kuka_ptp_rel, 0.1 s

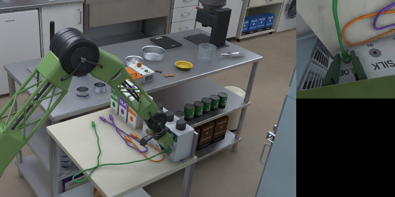R joints 15 37 103 9 15 -12, 914 -223 47, 42 -7 -91, 18 98 0, 28. Torso joints 566. Base. Camera -179 -986 1053, 67 55 -49, 67 -74 9

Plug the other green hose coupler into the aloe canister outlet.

PTP_REL {A1 -0.06, A2 -0.94, A3 0.30, A4 -0.41, A5 0.60, A6 0.47}
GRIP(34.9)
